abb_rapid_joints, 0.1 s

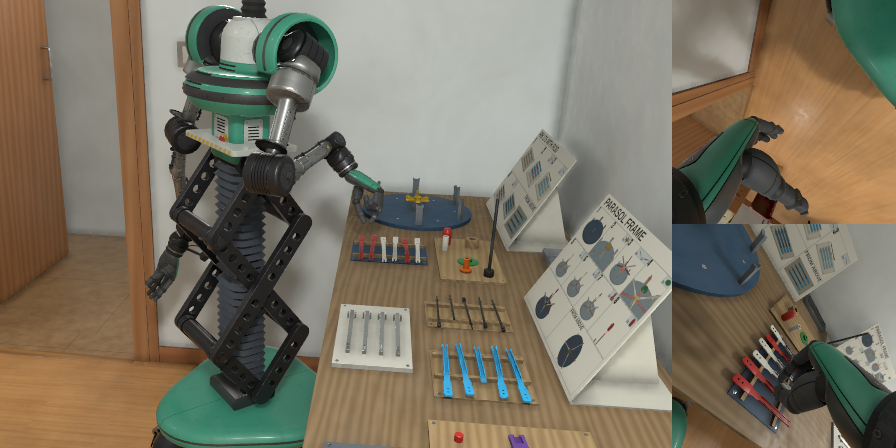R joints -33 19 -23 135 -39 -92 56, 228 -238 839, -17 -25 -95, 82 -57 0, 0, tips 16 37 123, 16 57 125, 7 43 73, -10 40 65, -21 39 58. L joints -21 13 -3 32 3 -36 32, -163 356 488, -84 -16 -51, -37 -53 76, 96, tips 15 12 123, 21 -106 124, 4 -106 125, -13 -107 122, -28 -104 102. Torso joints 348. Base. Camera -861 -1580 1426, 56 76 -33, 81 -58 4
T_ROB_R: MoveAbsJ [-32.9,19.4,-23.5,135.0,-39.2,-92.1,56.4], vmax, fine, tool0;
T_ROB_R: g_MoveTo 0.0;
T_ROB_R: Set_thumb [15.6,36.5,123.4];
T_ROB_R: Set_index [16.3,56.5,124.6];
T_ROB_R: Set_middle [6.5,43.2,72.9];
T_ROB_R: Set_ring [-9.7,40.0,64.8];
T_ROB_R: Set_little [-21.1,39.0,58.1];
T_ROB_L: MoveAbsJ [-21.4,13.0,-3.4,32.2,3.3,-36.2,31.9], vmax, fine, tool0;
T_ROB_L: g_MoveTo 96.0;
T_ROB_L: Set_thumb [15.1,12.0,123.1];
T_ROB_L: Set_index [21.1,-105.7,124.2];
T_ROB_L: Set_middle [4.0,-106.2,125.3];
T_ROB_L: Set_ring [-12.5,-106.9,121.5];
T_ROB_L: Set_little [-28.1,-104.4,102.2];
Set_torso [347.9];
Set_base [0.0,0.0,0.0];

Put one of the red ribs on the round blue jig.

T_ROB_R: MoveAbsJ [-35.7,18.9,-23.1,131.6,-41.6,-91.7,60.3], vmax, fine, tool0;
T_ROB_R: g_MoveTo 4.7;
T_ROB_R: Set_thumb [15.4,32.5,124.7];
T_ROB_R: Set_index [15.9,61.4,125.8];
T_ROB_R: Set_middle [6.5,43.2,74.4];
T_ROB_R: Set_ring [-9.8,40.2,66.3];
T_ROB_R: Set_little [-20.6,39.0,59.2];
T_ROB_L: MoveAbsJ [-21.4,13.1,-3.4,32.2,3.3,-36.2,31.8], vmax, fine, tool0;
T_ROB_L: Set_thumb [15.0,11.9,123.1];
Set_base [0.1,0.1,0.0];
